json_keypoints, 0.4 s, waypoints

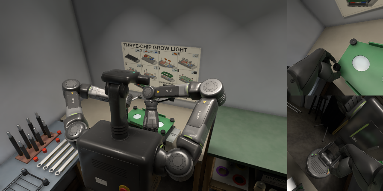R 285 -41 173, 0 0 -100, -95 -32 0, 20, tips 14 22 124, 15 71 125, 7 43 74, -10 40 66, -21 39 60. L 450 236 99, 0 -1 -100, -59 -81 1, 19, tips 15 -23 124, 15 -71 126, 7 -44 74, -10 -40 66, -21 -39 59. Base. Camera -394 -325 896, 76 37 -54, 39 -92 -7
{"right": {"points": [285.1, -40.7, 293.1, 303.6, -34.4, 173.0, 265.6, -47.3, 173.2], "thumb": [14.4, 22.2, 124.5], "index": [15.2, 71.4, 125.4], "middle": [6.5, 43.2, 73.8], "ring": [-9.8, 40.1, 66.2], "little": [-21.4, 39.5, 59.7]}, "left": {"points": [449.2, 237.4, 219.4, 438.0, 220.4, 99.5, 461.2, 252.1, 99.3], "thumb": [15.1, -23.0, 124.3], "index": [15.2, -70.8, 125.8], "middle": [6.5, -43.9, 74.2], "ring": [-10.0, -39.9, 66.1], "little": [-21.3, -39.3, 59.3]}, "base": [0.0, 0.0, 0.000]}

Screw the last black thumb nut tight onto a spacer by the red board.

{"right": {"points": [284.7, -40.7, 293.3, 303.2, -34.3, 173.2, 265.3, -47.1, 173.4], "thumb": [13.6, 20.5, 124.4], "index": [15.1, 71.7, 125.1], "middle": [6.5, 43.7, 73.2], "ring": [-9.9, 40.1, 66.0], "little": [-21.0, 39.5, 59.4]}, "left": {"points": [449.6, 236.0, 219.9, 450.6, 221.2, 99.9, 447.8, 251.1, 99.9], "thumb": [15.1, -28.0, 124.3], "index": [15.3, -61.3, 125.8], "middle": [6.5, -44.0, 74.4], "ring": [-10.0, -40.0, 66.2], "little": [-21.0, -39.3, 59.2]}, "base": [-0.8, 0.0, 0.000]}
